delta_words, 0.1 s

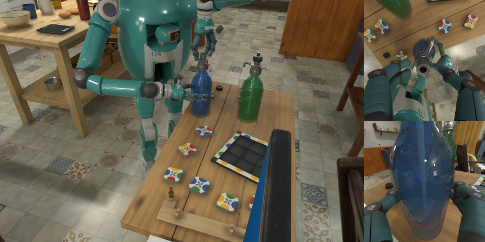R 90 599 1048, 95 18 24, 25 0 -97, 86, tips 0 -53 145, 12 50 146, -12 50 146. L 88 420 1048, 0 100 0, -69 0 -72, 55, tips 0 37 145, 12 -36 146, -12 -35 146. Base. Camera 708, 0 59 81, 100 -1 0

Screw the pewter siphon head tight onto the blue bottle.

R right 0 close 15t500531496i500476498m500474498 L right 1 ccw 28 open 1t500501500i500499500m500500500 B500500500
